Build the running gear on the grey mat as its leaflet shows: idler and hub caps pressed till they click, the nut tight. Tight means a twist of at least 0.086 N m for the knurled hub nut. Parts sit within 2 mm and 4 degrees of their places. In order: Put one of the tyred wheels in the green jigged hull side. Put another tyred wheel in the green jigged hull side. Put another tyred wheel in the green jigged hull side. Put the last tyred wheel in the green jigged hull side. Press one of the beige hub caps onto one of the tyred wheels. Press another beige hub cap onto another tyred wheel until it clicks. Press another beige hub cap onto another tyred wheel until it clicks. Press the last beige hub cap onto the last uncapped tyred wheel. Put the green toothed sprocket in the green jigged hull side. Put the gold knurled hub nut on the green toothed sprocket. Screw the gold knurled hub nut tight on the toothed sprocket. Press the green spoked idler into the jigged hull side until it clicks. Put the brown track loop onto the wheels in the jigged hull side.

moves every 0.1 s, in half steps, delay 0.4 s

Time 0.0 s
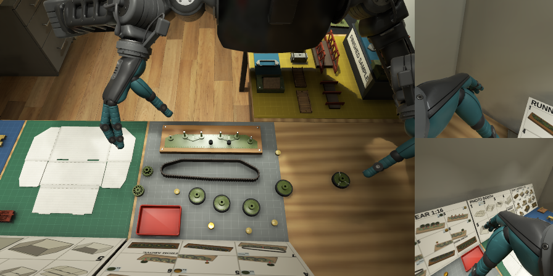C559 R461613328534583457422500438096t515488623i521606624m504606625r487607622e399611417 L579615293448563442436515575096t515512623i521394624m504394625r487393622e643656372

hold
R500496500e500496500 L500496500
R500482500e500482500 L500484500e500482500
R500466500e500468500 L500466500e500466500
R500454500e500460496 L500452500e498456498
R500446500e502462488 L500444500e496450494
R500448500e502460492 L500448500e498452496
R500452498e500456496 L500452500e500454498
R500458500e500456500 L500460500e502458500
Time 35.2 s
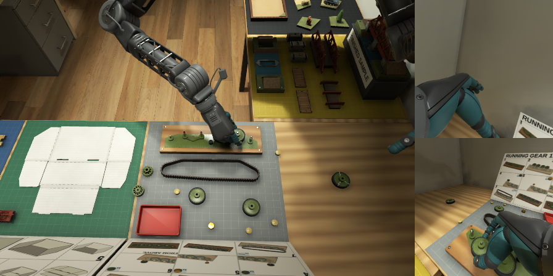C559 R514677361548587511523500403029t516516624i515574625m506545563r490543556e422635446 L579593293447563442436515575096t515512623i521394624m504394625r487393622e629622401

Rt500498500m500500506r500499505
Rm500501507r500499506
Rt499501500m500500506r500499505
Rm500500505r500499505
R500498498
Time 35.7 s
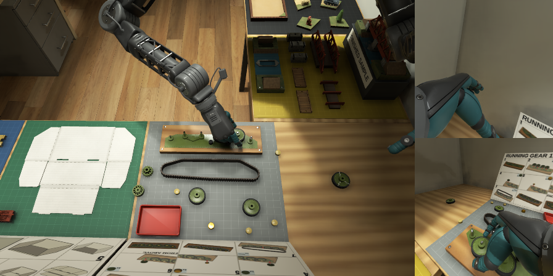C559 R514677362548587511523500403037t516510624i515581625m506543565r490542558e422635446 L579593293447563442436515575096t515512623i521394624m504394625r487393622e629622401

R500480496
R500458492
R501456464
R502470430500500502500
R505486406
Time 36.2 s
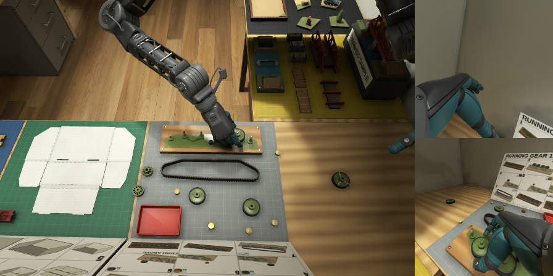C559 R514677362548587511523500403038t515510624i515583625m506544574r490541565e422635446 L579593293447563442436515575096t515512623i521394624m504394625r487393622e629622401

R503496400500500504500
R503504400498500504500
R503504400
R503506400498500502500
R503508398498500504500
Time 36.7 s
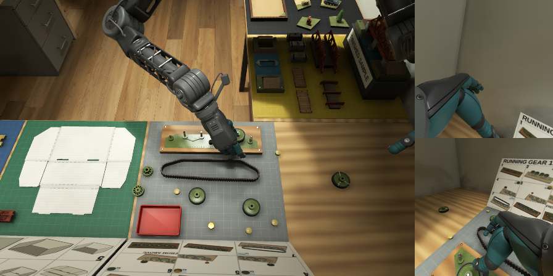C559 R515669346547587511523500403038t515510624i515583625m506544574r490541566e427634436 L579593293448563442436515575096t515512623i521394624m504394625r487393622e629622401

R505514402498500504500
R509520410
R508522430498500502500
R507518452
R501512474498502502500
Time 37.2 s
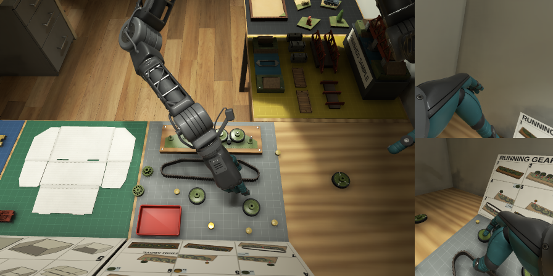C559 R516671319545588511524500403038t515510624i515583625m506544574r490541566e443633419 L579593293448563442436515575096t515512623i521394624m504394625r487393622e629622401

hold
hold
hold
hold
hold
